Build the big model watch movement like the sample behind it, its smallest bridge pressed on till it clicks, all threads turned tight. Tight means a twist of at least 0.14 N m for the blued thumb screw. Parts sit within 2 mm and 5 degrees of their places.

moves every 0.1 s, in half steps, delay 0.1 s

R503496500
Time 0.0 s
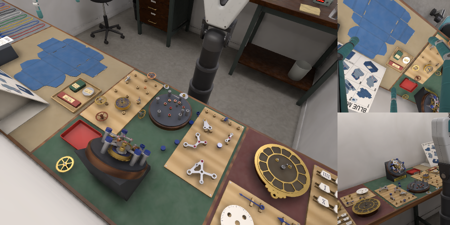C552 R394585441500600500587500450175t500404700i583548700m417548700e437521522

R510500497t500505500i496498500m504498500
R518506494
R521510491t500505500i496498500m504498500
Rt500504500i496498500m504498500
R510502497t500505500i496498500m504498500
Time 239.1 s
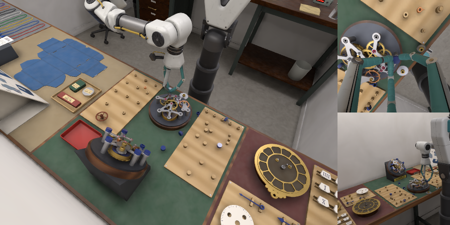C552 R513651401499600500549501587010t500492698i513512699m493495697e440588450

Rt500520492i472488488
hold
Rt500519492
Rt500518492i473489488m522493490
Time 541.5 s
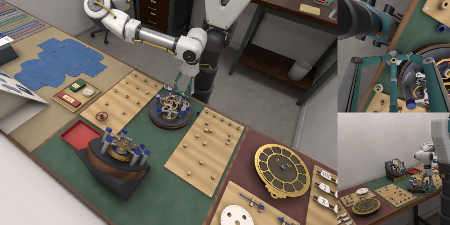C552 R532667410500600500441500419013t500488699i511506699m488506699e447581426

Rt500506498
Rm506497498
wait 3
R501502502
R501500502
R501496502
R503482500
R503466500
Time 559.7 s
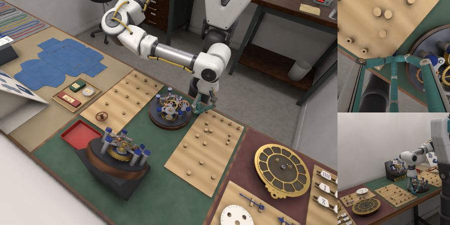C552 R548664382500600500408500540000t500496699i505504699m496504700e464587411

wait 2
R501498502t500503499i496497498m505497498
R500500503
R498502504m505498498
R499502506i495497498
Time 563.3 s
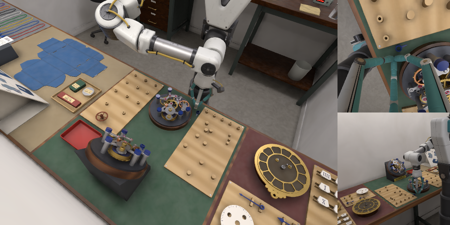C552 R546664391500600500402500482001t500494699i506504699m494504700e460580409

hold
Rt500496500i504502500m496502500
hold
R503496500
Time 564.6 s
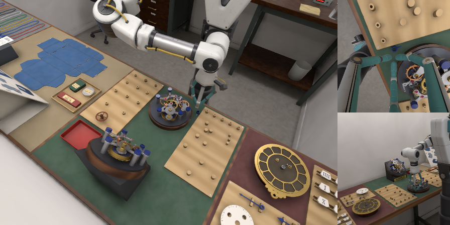C552 R546657387500600500402500481009t500488699i509505699m492505700e460577407

Rt500504500i496498500m504497500
Rt500504500i496498500m504497500
Rt500504500i496498500
Rt500505500i496498500
R504504499t500502499i496498498m505498498
R506508498t500505498i493496497m509495497
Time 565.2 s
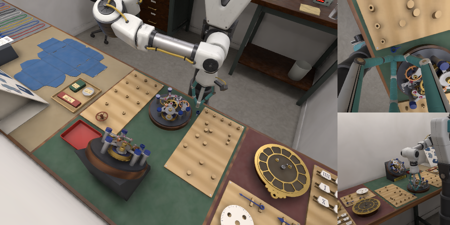C552 R546657387500600500402500480000t500494700i505503700m495503700e460576407

R508512497t500505498i493495497
R508512497i493496497
R506512495
R508512494
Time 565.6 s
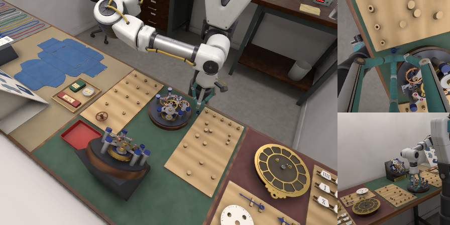C552 R546659386500600500402500480000t500494700i505502700m496502700e461577407

R508512494
R509512496
R508512497
R508514497
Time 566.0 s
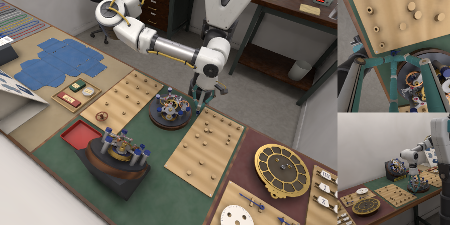C552 R547661385500600501402500480000t500494700i505502700m496502700e462578406

R506514495
R506514495
R506514498
R504512499m507496496
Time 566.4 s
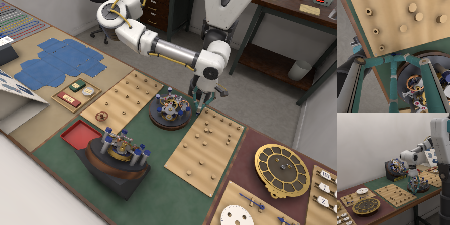C552 R548663385500600500402500480000t500494700i505502700m496502700e463579406

R503510500
R503508500
R503508500m507496497
R503506500
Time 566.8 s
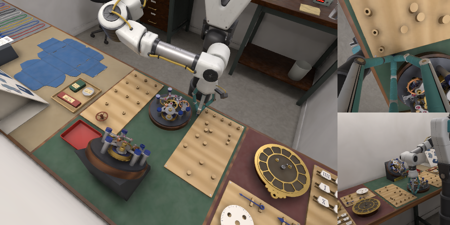C552 R548665384500600500402500480000t500494700i505503700m496502700e463580406

R503498500
hold
Rt500504498
Ri494496497
hold
Ri494496498
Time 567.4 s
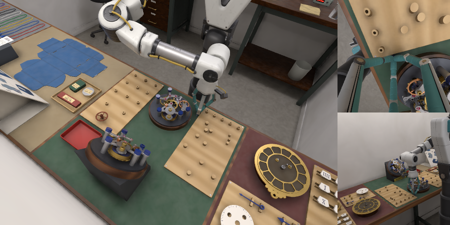C552 R548666384500600500402500480000t500494699i505502700m496502700e463580406

hold
R501500502
R501502502
R501504502
R502504503m506496498
R502502509
R503502513
R503502520500500500500
R503502523
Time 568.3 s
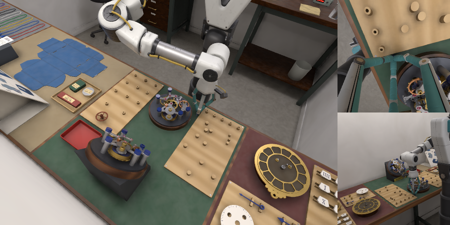C552 R548666385500600500402500480000t500493699i505502700m496502700e463580407

R505502526
R503502528
R503500528
R503500528i494497498
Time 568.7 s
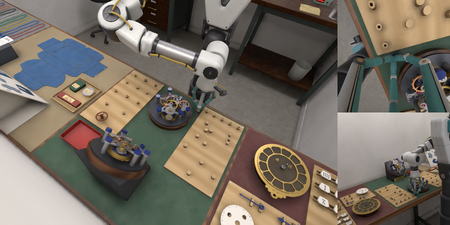C552 R548666388500600500402500480000t500493699i505502700m496502700e463581408

R505500526i495497497
R505500526m506496497
R504500522
hold
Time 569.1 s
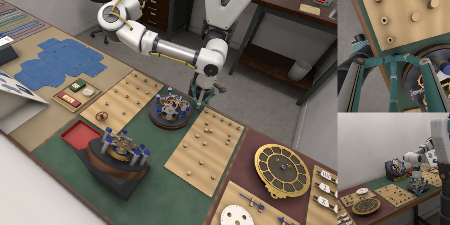C552 R548666393500600500402500480000t500493699i505502699m495502700e462582409

Ri494497498
hold
hold
hold
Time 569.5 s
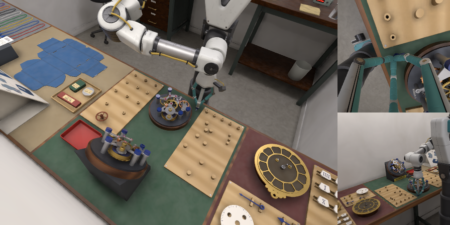C552 R548666394500600500402500480000t500494699i505502699m496502700e462582409

R501490502500492500500
R500480503500480500500t500504499m506497498
R497474502500460500500t500501499i498499498m502499498
R494476502500442500500t500498499i501500499m498501499
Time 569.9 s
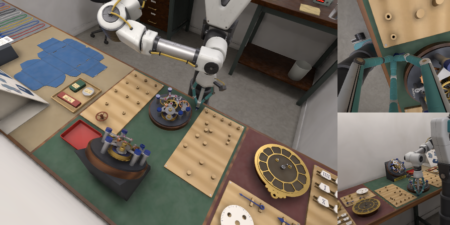C552 R548665394500600500403500477000t500494699i505502699m496502700e462581409

R491478502500428500500t500491500i509505500m490505500
R490480503500422500500t500487501i512507501m487508501
R488482504500422500500
R491484504500432500500m495503500
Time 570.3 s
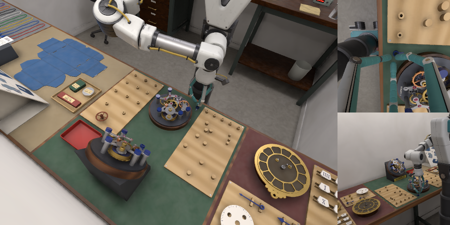C552 R547662394500600500416500446017t500485699i513506699m487507700e460575406

R494488502500452500500t500499500i501501500
Rt500501500m501500500
Ri499500500m501500500
hold
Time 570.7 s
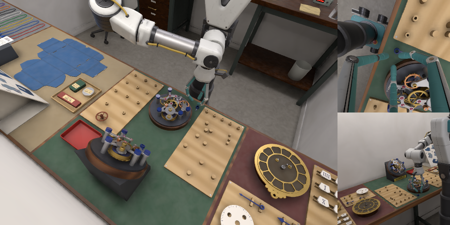C552 R545660395500600500436500423028t500480700i518509700m482510700e459570404

hold
hold
R508506497500512500500
R513514490500526500500
R519520485500538500500
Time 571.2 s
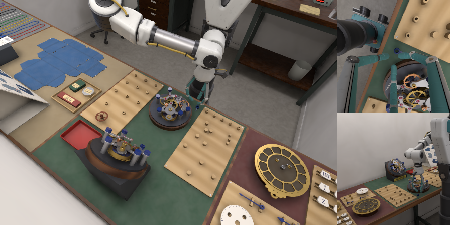C552 R545660395500600500436500423026t500481700i517509700m483510700e459570404

R521522484500540500500
R517524489500530500500
R511526494
R504526499
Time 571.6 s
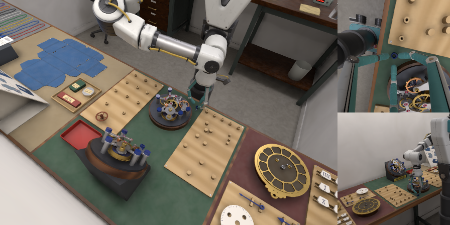C552 R547663392500600500423500437026t500481700i517509700m483510700e461574405

R503522500
R503518500
R503514500
R503510500
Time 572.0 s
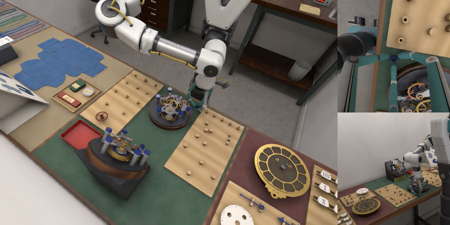C552 R548667392500600500421500439026t500481700i517509700m483510700e462576405

hold
Rt500505500i495498500m505498500
Rm504498500
Rt500505500
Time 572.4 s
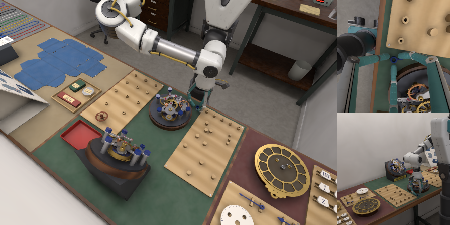C552 R548668392500600500421500439023t500483700i515509700m484509699e462577405

Rt500505500i496497500m504498500
Rt500505500i496497500m504498500
Rt500505500i496497500m504498500
Rt500502499i498499499m501499499
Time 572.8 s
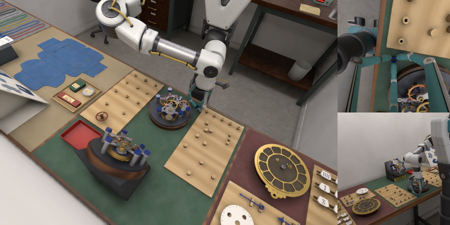C552 R548668392501600500421500439015t500487700i511507700m487508700e462577405

Rt500506497i493496497m507496497
Ri493495497m507495497
Ri493496498m507496498
Rt500505499
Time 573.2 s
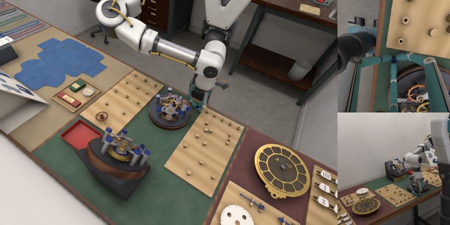C552 R548668392500600500421500439013t500488699i511506699m488507699e462577405

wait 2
R501502502
R501500502
R501498502
R501494502
R498482501501498502500
R496466498501492502500
R488444494500480500500
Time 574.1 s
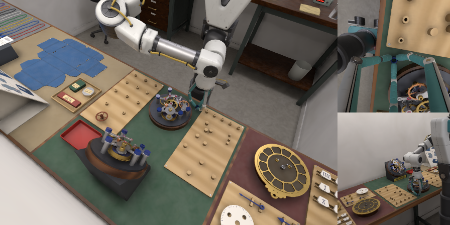C552 R548667392500600500421500438013t500488699i511507699m488507699e462576405

R478428491500466500500
R463414485500452500500
R450408481500444500500
R436426476500442500500
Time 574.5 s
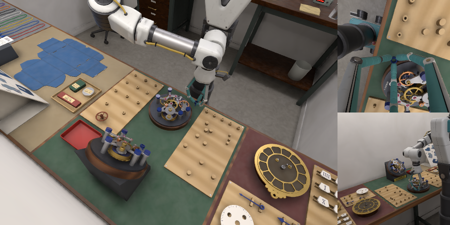C552 R544656391500600500434500425013t500488699i511507699m488507699e458569404

R429452474500446500500
R435484474500454500500
R447504480500464500500
R469512486
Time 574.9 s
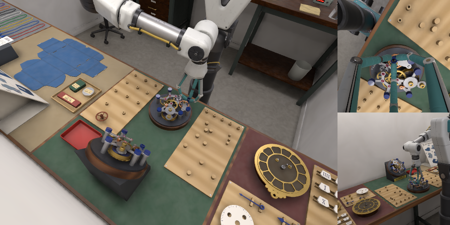C552 R533649387501600500457500410013t500488699i511507699m488507699e450558408

R485508494500488500500
hold
hold
hold
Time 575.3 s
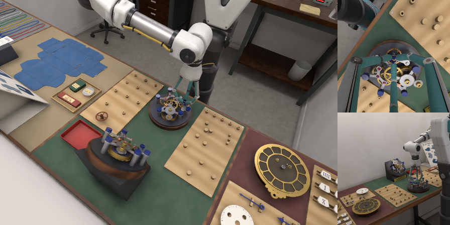C552 R530650385501600500464500407013t500488699i511507699m488507699e447556411

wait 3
R504500502
R504504502m507497498
R504506502
R504506502
R503506500
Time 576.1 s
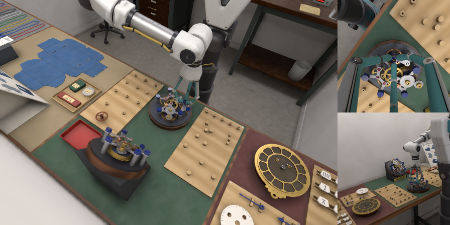C552 R530651385501600500464500407013t500489699i511507699m488508699e447557411

R503502500498500501500
hold
hold
R503500500
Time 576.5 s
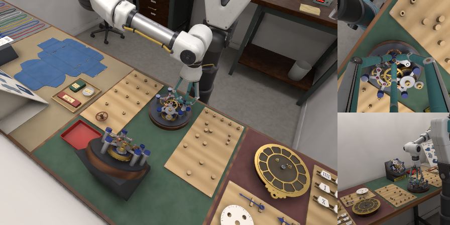C552 R530651385501600500464500407013t500489699i511506699m488508699e447557411

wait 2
Rt500502499i496498499m504498499
Rt500501500i500500501m500500501
Rt500499500i501501500m499501500
Rt500498500i502501500m499501500
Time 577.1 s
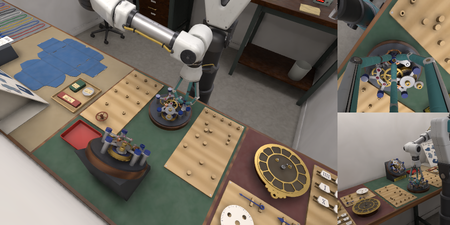C552 R530651385501600499464500407014t500488699i511507699m487508700e447557411

Rt500498500i503501500m498501499
Rt500497500i503502500m498501500
Ri504502501
Rm501500500
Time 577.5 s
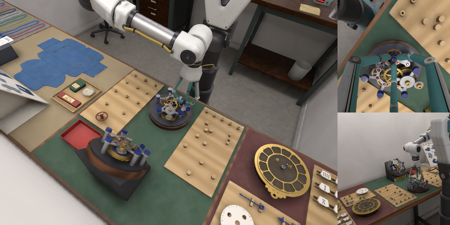C552 R530652385500600499464500407019t500485699i512508699m485509699e448557411

R503488500i504502501m501500500
R503472500
R503450500t500494500i506504500m496502500
R503426500i504502500m495502500
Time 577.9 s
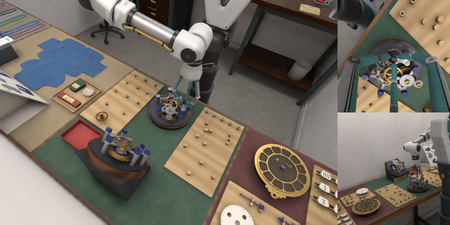C552 R530650385500600499464500407022t500484699i516510700m486509699e447557411

R504412502t500495500
R503404500t500493500i505503500m493503500
R502410503t500495500i504502500m495502500
R501424502t500491500i508504500m492504500
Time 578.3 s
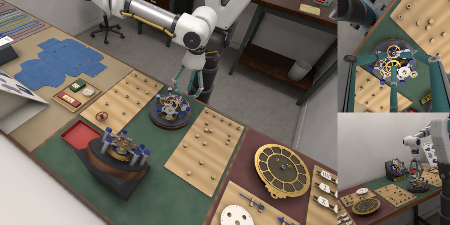C552 R530636385501600499464499407038t500475699i522513700m479513699e446550410

R503444500m494503500
R503468500
R503484500
hold
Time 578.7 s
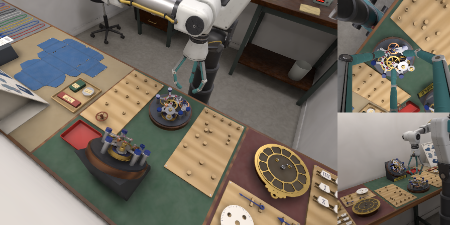C552 R530628385501600499464500407052t500468699i528516700m472516700e445544410

hold
hold
hold
hold
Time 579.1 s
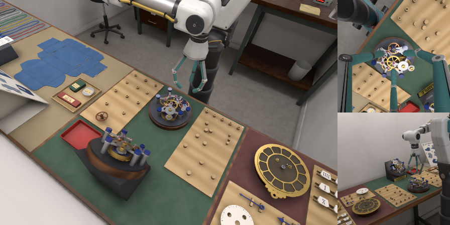C552 R530628385501600499464500407052t500467699i528516700m472516700e445544410

hold
hold
hold
hold
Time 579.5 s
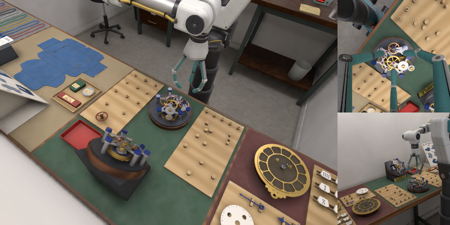C552 R530628385501600499464500407052t500467699i528516700m472516700e445544410

done
